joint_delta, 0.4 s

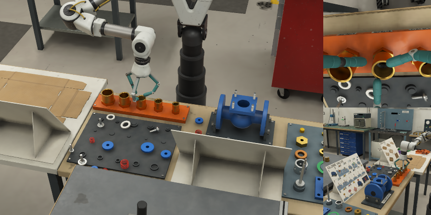R joints 62 53 -92 139 54 -92 32, 389 -168 45, 9 -8 -99, 57 82 -1, 38, tips 0 -26 168, 21 12 165, -23 13 167. Torso joints 389. Base. Camera 2012 364 1445, -74 -19 -65, -24 97 -2

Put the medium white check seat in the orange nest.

R500497499497499499501508t500500500i509507508m500500500 B500500500
